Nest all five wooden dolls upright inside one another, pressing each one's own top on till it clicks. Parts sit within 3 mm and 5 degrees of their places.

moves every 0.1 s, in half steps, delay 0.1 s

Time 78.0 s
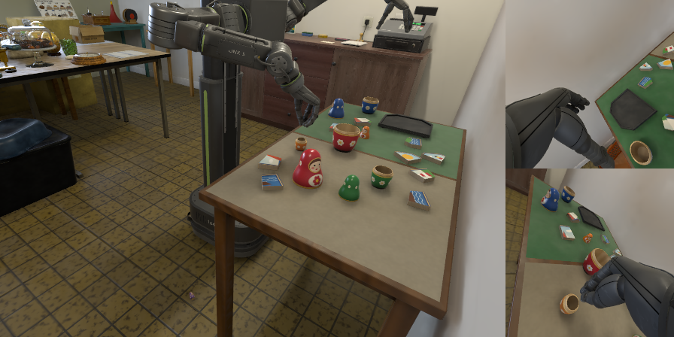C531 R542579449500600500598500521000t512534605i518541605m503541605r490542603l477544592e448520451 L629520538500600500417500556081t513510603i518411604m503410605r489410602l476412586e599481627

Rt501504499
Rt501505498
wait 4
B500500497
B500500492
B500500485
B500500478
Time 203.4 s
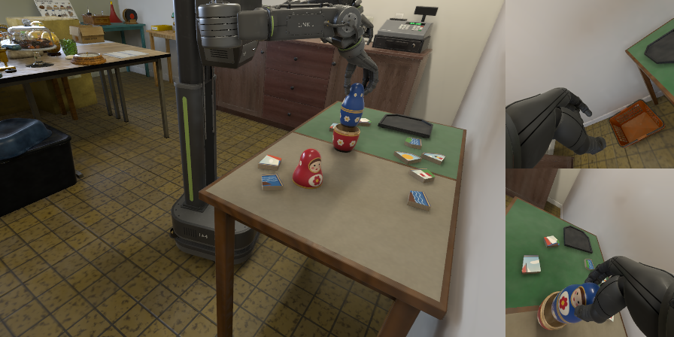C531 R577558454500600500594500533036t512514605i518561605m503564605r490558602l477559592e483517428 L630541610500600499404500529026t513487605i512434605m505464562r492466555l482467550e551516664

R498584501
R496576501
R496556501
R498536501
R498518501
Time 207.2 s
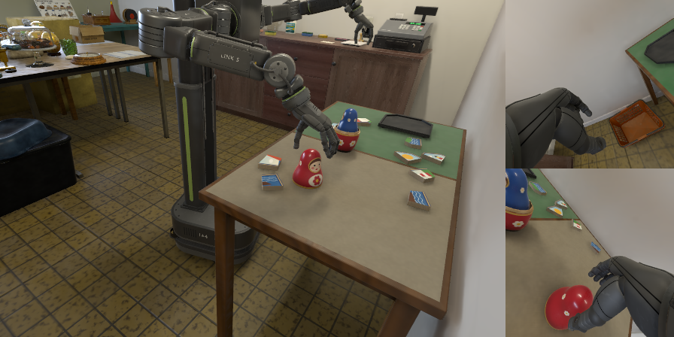C531 R541582404501600500594499467070t513499604i518582606m503581605r489580602l478577591e448522431 L630541610500600500404500529026t513487605i512434605m505464562r492466555l482467550e551516664

Rt500508501i500498501m500499500
Rt500501500i500500499m500498500
R498502501t500505501i500499500m500499500
Rt500511500i500495500m500497500
Rt500498500i500499500m500499500
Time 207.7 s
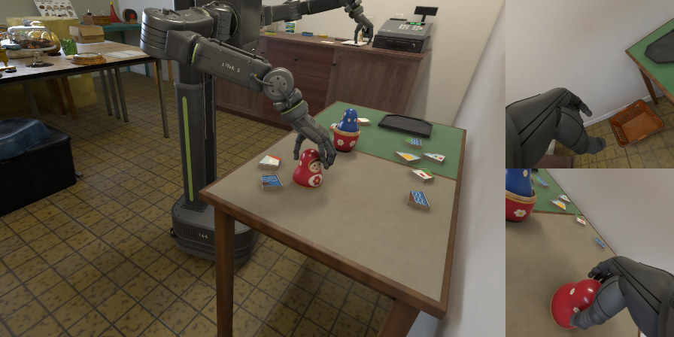C531 R541586404501600500594499467061t513505605i518579606m503579606r489579602l478577591e449522430 L630541610500600500404500529026t513487605i512434605m505464562r492466555l482467550e551516664

Rt500498500i500499500m500498500r500496500l499497501
Rt500494499i500498499m500495499r500494500l499495501
Rt500496500m500495500l499495501
Ri500496500m500495500r500494500l500498499
Rt500498500i500495500m500495500r500495500
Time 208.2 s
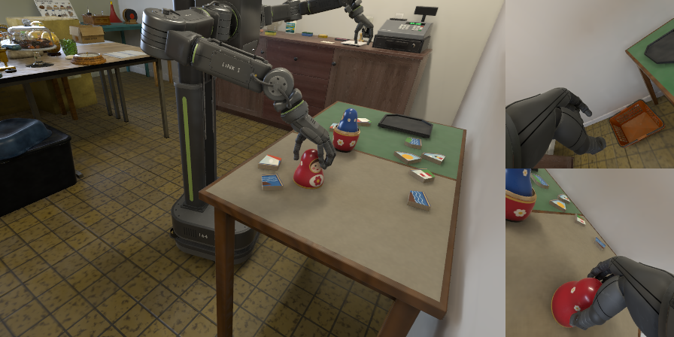C531 R541586404501600500594499467060t513501605i518575605m503574605r489573602l477570593e449522431 L630541610500600500404500529026t513487605i512434605m505464562r492466555l482467550e551516664

Rt500498499i500494500m500495500r500495500
Rt500497499m500495500r500495500l499498499
Ri500495500m500495500r500495500l500495500
Ri500495500m500495500r500495500l500494500
Ri500495500m500495500r500495500l500494500
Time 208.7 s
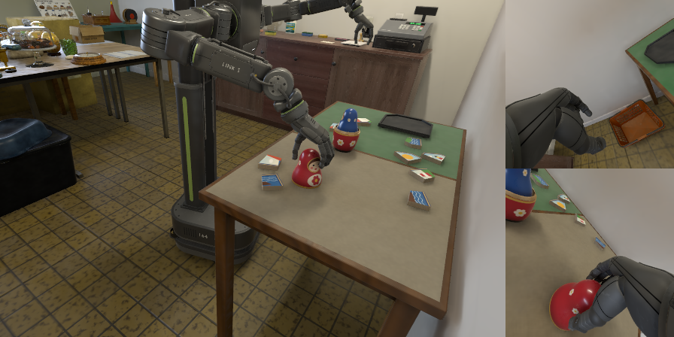C531 R541586404501600500594499467056t513498604i517567605m503567605r489566602l477566592e449522431 L630541610500600500404500529026t513487605i512434605m505464562r492466555l482467550e551516664

Ri500495500m500495500r500495500l500494500
Ri500495500m500495500r500495500l500494500
Ri500495500m500495500r500495500l500494500
Ri500495500m500495500r500496500l500495500
Ri500495500m500497500r500496500l500495500
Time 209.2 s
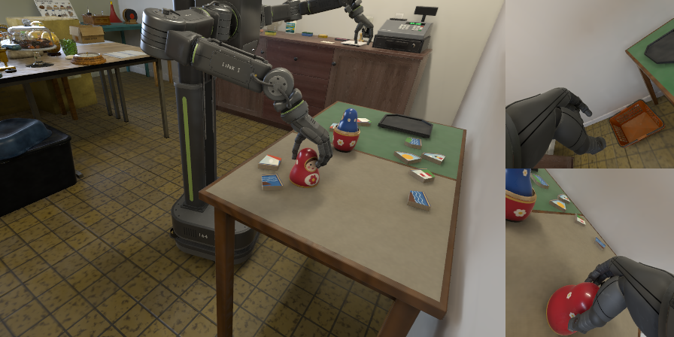C531 R541586404501600500594499467050t513497604i517560605m503560606r489558602l477557591e449522431 L630541610500600500404500529026t513487605i512434605m505464562r492466555l482467550e551516664

Rt500504501i501500500m500499500r500496500l500499500
Rt500513501i500497499m500498499
Rt501523500i500493498m500496498
Rt501527499i499489497m500493498
Ri499488497m500492497
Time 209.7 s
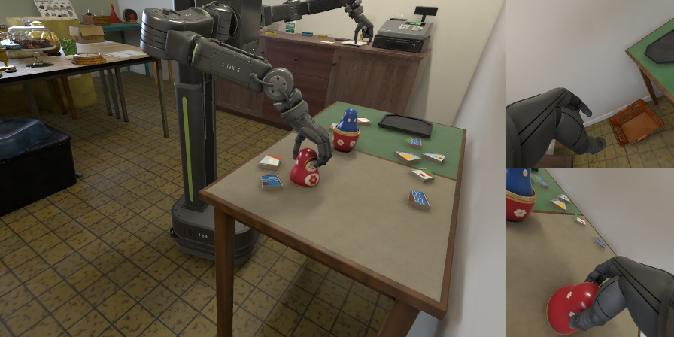C531 R541586404501600500594499467047t513501605i518560605m503561606r489555602l477556592e449522430 L630541610500600500404500529026t513487605i512434605m505464562r492466555l482467550e551516664

Ri499486496m501490497r500497499l500499500
hold
hold
R498492501
R499486503
R501470504
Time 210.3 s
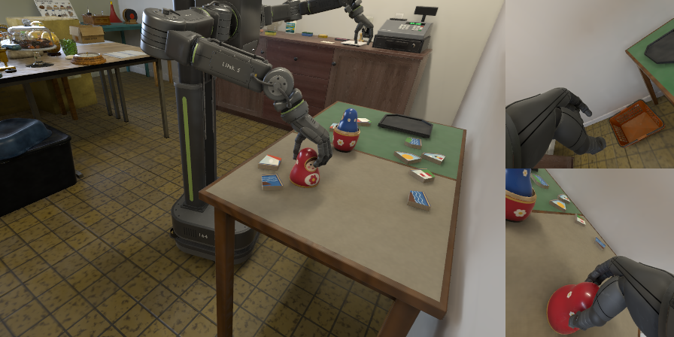C531 R541585404500600500594500467046t513501605i518559605m504560605r489554602l477555592e449522431 L630541610500600500404500529026t513487605i512434605m505464562r492466555l482467550e551516664

R505452509
R515430521500496500500
R526414538500494500500t499525498i500487497m500491497
R543408558500492500500
R559408576500492500500
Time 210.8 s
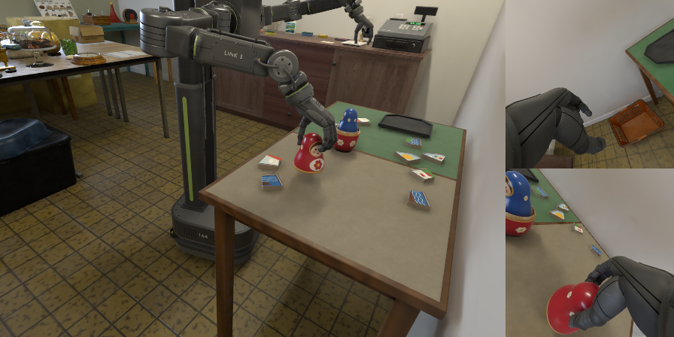C531 R545573409500600500595499469046t513501604i518559605m503560605r489554602l477555592e449521430 L630541610500600500404500529026t513487605i512434605m505464562r492466555l482467550e551516664

R569416590500492500500
R576424596500490500500
R577432602501490502500
R577434602500490500500
R578436604500490500500e594484492 Le501500497
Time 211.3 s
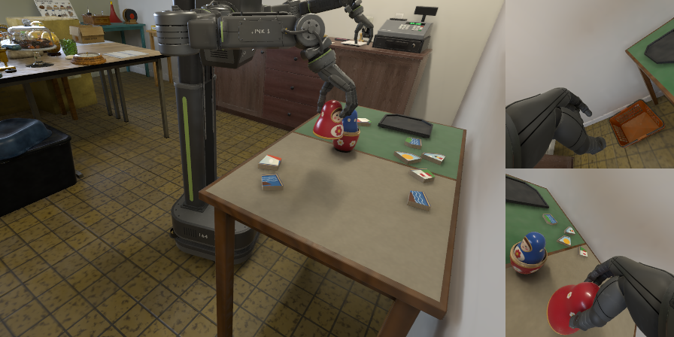C531 R559558427500600500597500475046t512501604i518559605m503560605r489554602l477555592e462521428 L630541610500600500404500529026t513487605i512434605m505464562r492466555l482467550e551516664

R578438604500490500500
R581442605500490500500
R578452604500490500500
R568478592502492499500
R555502575502492499500
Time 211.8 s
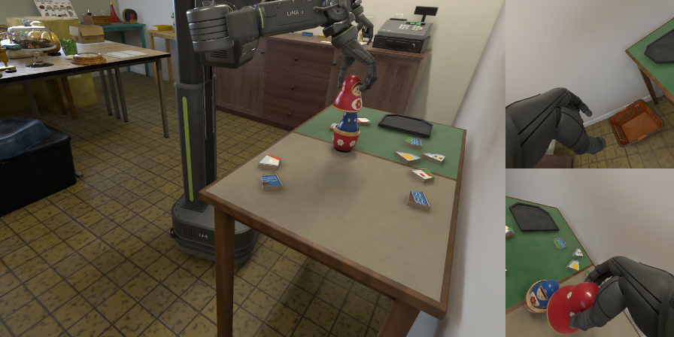C531 R575548447499600500598501481046t512501604i518559605m503560605r489554602l477555592e481517428 L630541610500600500404500529026t513487605i512434605m505464562r492466555l482467550e551516664

R534514548
hold
R505504509
hold
hold
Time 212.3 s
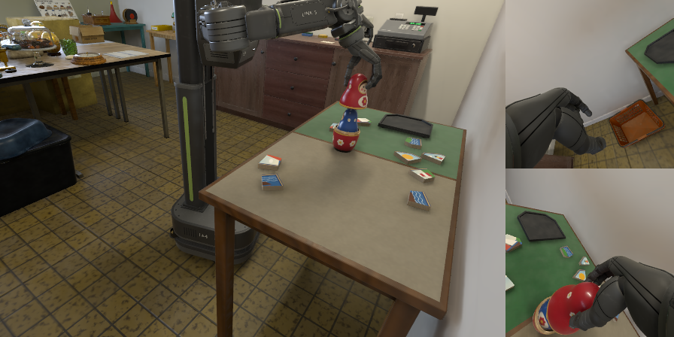C531 R580550453500600500599500484046t512501604i518559605m503560605r489554602l477555592e487517429 L630541610500600500404500529026t513487605i512434605m505464562r492466555l482467550e551516664

hold
R498520501
R499542503
R498568501t501524499i498487497
R498582501
R497580499e499518498
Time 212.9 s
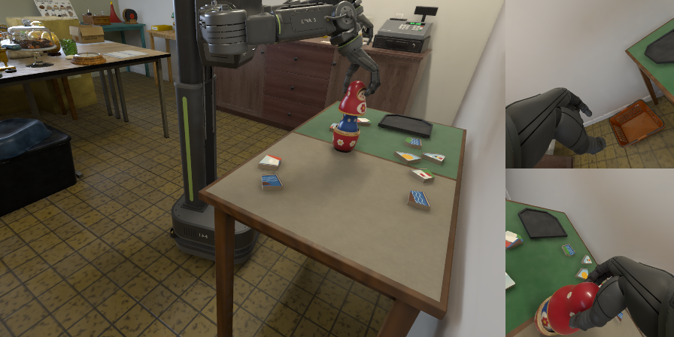C531 R580559453499600500599501484046t513501604i517559605m503560605r489554602l477555592e486520429 L630541610500600499404500529026t513487605i512434605m505464562r492466555l482467550e551516664

R496568501
R496548501
R496534501
R498526501
R498522501
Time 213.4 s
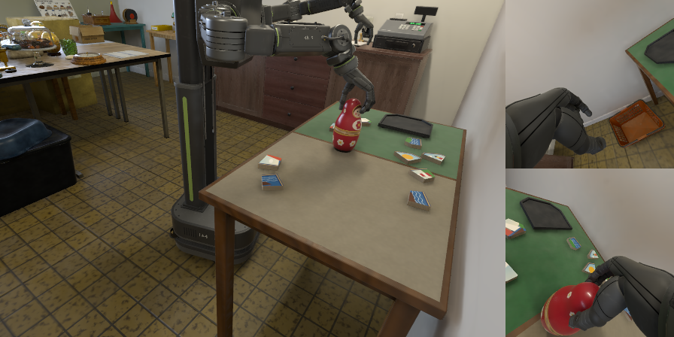C531 R580569453500600500599500484046t513501604i517559605m503560605r489554601l477555592e486523429 L630541610500600499404500529026t513487605i512434605m505464562r492466555l482467550e551516664

hold
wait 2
Rt499525498m501492498r501499500
hold
hold
R497504499t500513500i500494498m500496499r500499500
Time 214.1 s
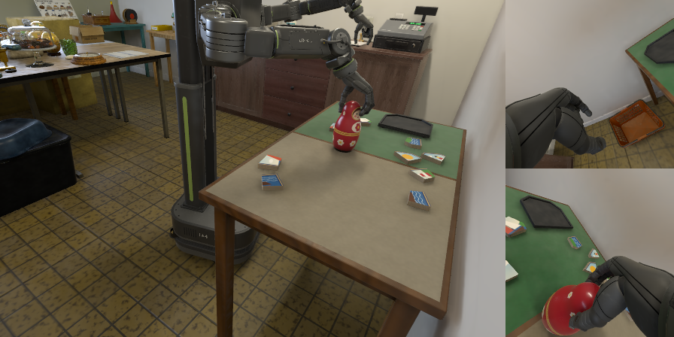C531 R580570453500600500599500484047t513500604i517559605m503560605r490554602l477555592e486523429 L630541610500600499404500529026t513487605i512434605m505464562r492466555l482467550e551516664

R497502499t501500500i500499500m499500500
Rt500499500i500501500m500501500r500501500l500501500
R498496501t500498500i500502500m500501500r500502500l500502500
R498478501t500498500i500502500m500502500r500503500l500503500
R496454501t500498500i500503500m500503500r500503500l500504500
R492426502t500493500i500512500m500513500r500511500l500513500
R482404503t500492499i500522500m500521500r500520501l499519499
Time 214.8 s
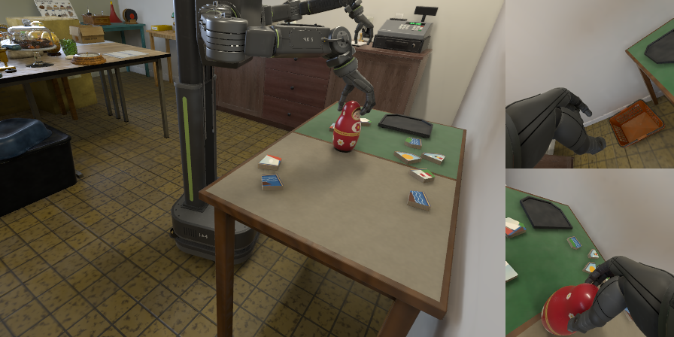C531 R580567453500600501599500484054t513496604i517563605m503563605r489557602l477559592e486522429 L630541610500600500404500529026t513487605i512434605m505464562r492466555l482467550e551516664

R460400506i501524499m500524500r500525502l500523496
R434406510i501517498r500521500l500520494
R409422516r500513499
R394438516r500508498
R392452517r500505499
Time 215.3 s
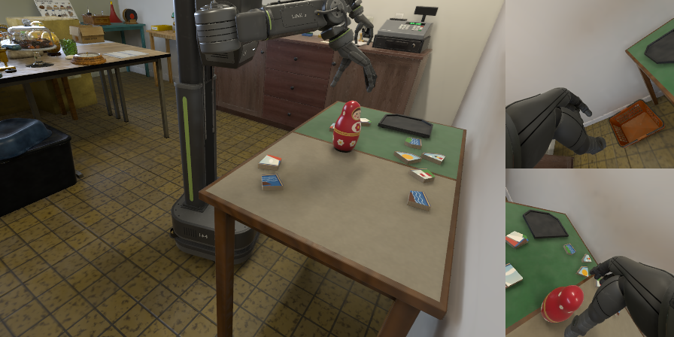C531 R570549455500600500599500483081t513489603i518587605m503589606r489586603l476587586e476518428 L630541610500600499404500529026t513487605i512434605m505464562r492466555l482467550e551516664

R404464515
R432478510
hold
R484496503
hold
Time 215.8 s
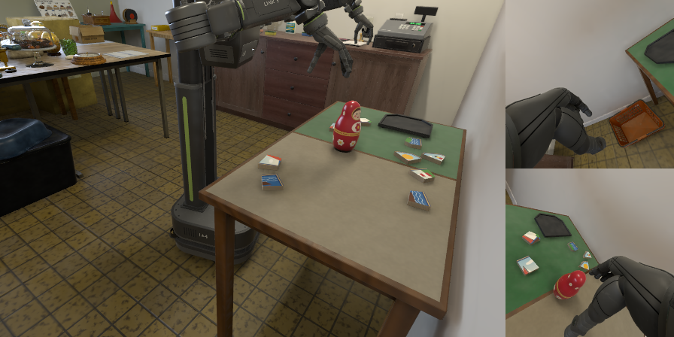C531 R555544457500600500599500484081t513489603i518586605m503589606r489590602l476588586e466518428 L630541610500600499404500529026t513487605i512434605m505464562r492466555l482467550e551516664

hold
hold
hold
hold
hold
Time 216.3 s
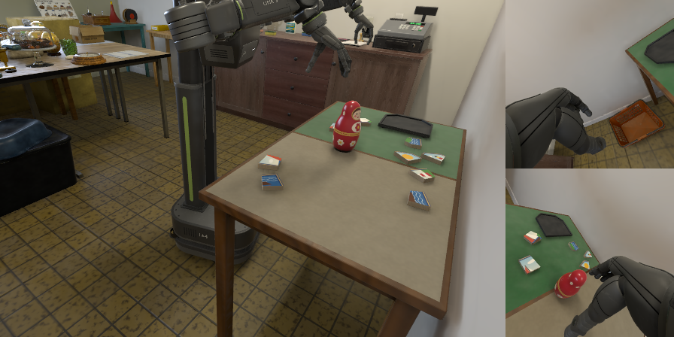C531 R555544457500600500599500484081t513489603i518586605m503589606r489590602l476588586e466518428 L630541610500600500404500529026t513487605i512434605m505464562r492466555l482467550e551516664

hold
hold
hold
hold
hold
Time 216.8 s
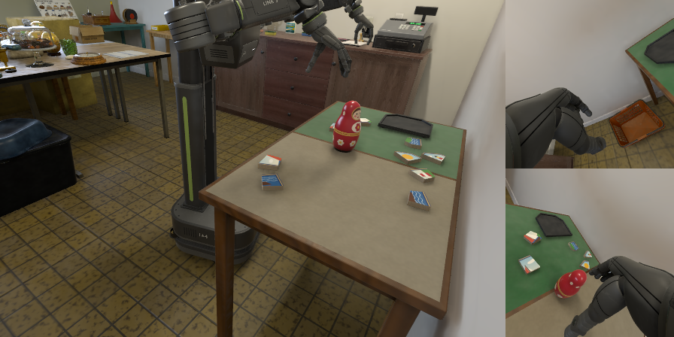C531 R555544457500600500599500484081t513489603i518586605m503589606r489590602l476588586e466518428 L630541610500600500404500529026t513487605i512434605m505464562r492466555l482467550e551516664

done
